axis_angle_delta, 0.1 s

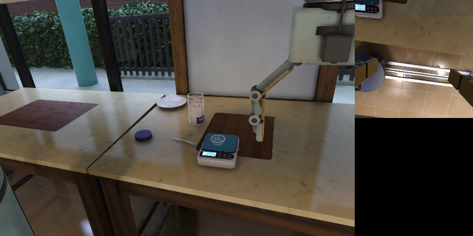R 386 -550 207, 0 0 -100, 0 -100 0, 176. Camera -73 -473 476, 83 35 -43, 35 -93 -9

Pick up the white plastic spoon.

position: -0.1 0.1 -2.0; rotation: -0.82 -0.57 -0.04 0.1
